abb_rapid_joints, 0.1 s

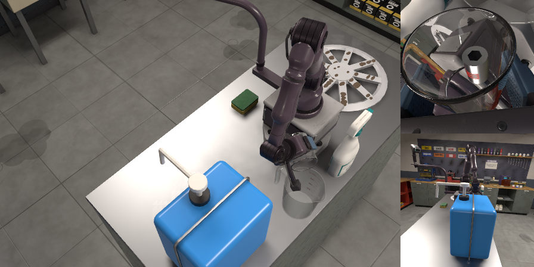R joints -19 23 0 128 17 73 126, 166 113 1102, -71 6 -70, 60 -47 -65, 75. Camera 767 400 2084, -36 -45 -82, -72 69 -6
MoveAbsJ [-19.1,23.3,0.0,127.9,17.5,72.5,126.4], vmax, fine, tool0;
g_MoveTo 75.4;

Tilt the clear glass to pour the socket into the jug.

MoveAbsJ [-19.9,23.8,-0.1,126.9,17.2,74.0,128.7], vmax, fine, tool0;
g_MoveTo 65.4;
